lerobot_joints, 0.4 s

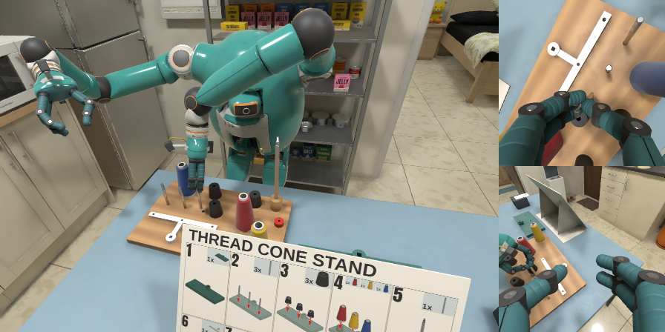R joints 56 70 3 100 103 -77 69, 556 -264 1128, 48 69 -53, 82 -57 0, 34, tips 0 -26 146, 12 25 147, -12 25 147. L joints 135 37 -109 107 -88 55 -54, 474 -23 920, 30 -6 -95, -84 -48 -24, 0, tips 0 8 145, 12 -3 144, -12 -9 147. Torso joints 434. Base. Camera 962 313 1409, -75 -27 -60, -30 95 -4
{"right_j1.pos": 56.2, "right_j2.pos": 69.9, "right_j3.pos": 3.4, "right_j4.pos": 99.9, "right_j5.pos": 102.6, "right_j6.pos": -76.5, "right_j7.pos": 68.9, "right_grip.pos": 27, "right_thumb_x.pos": 0.0, "right_thumb_y.pos": -26.3, "right_thumb_z.pos": 145.9, "right_index_x.pos": 11.5, "right_index_y.pos": 25.0, "right_index_z.pos": 146.5, "right_middle_x.pos": -11.5, "right_middle_y.pos": 24.8, "right_middle_z.pos": 146.6, "left_j1.pos": 134.8, "left_j2.pos": 36.5, "left_j3.pos": -109.2, "left_j4.pos": 107.0, "left_j5.pos": -88.3, "left_j6.pos": 55.1, "left_j7.pos": -54.4, "left_grip.pos": 0, "left_thumb_x.pos": 0.0, "left_thumb_y.pos": 8.0, "left_thumb_z.pos": 144.5, "left_index_x.pos": 11.5, "left_index_y.pos": -3.2, "left_index_z.pos": 144.2, "left_middle_x.pos": -11.5, "left_middle_y.pos": -9.1, "left_middle_z.pos": 146.9, "t1.pos": 433.5, "forward.pos": 0.0, "left.pos": 0.0, "turn_left.pos": 0.0}

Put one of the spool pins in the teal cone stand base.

{"right_j1.pos": 56.4, "right_j2.pos": 70.0, "right_j3.pos": 3.4, "right_j4.pos": 100.0, "right_j5.pos": 102.6, "right_j6.pos": -76.6, "right_j7.pos": 69.1, "right_grip.pos": 27, "right_thumb_x.pos": 0.0, "right_thumb_y.pos": -26.3, "right_thumb_z.pos": 146.0, "right_index_x.pos": 11.5, "right_index_y.pos": 24.6, "right_index_z.pos": 146.9, "right_middle_x.pos": -11.5, "right_middle_y.pos": 25.1, "right_middle_z.pos": 146.9, "left_j1.pos": 140.9, "left_j2.pos": 43.7, "left_j3.pos": -106.2, "left_j4.pos": 105.5, "left_j5.pos": -78.1, "left_j6.pos": 61.5, "left_j7.pos": -62.4, "left_grip.pos": 0, "left_thumb_x.pos": 0.0, "left_thumb_y.pos": 2.4, "left_thumb_z.pos": 142.1, "left_index_x.pos": 11.5, "left_index_y.pos": -2.2, "left_index_z.pos": 143.8, "left_middle_x.pos": -11.5, "left_middle_y.pos": -0.9, "left_middle_z.pos": 143.7, "t1.pos": 432.8, "forward.pos": 0.0, "left.pos": 0.0, "turn_left.pos": 0.0}
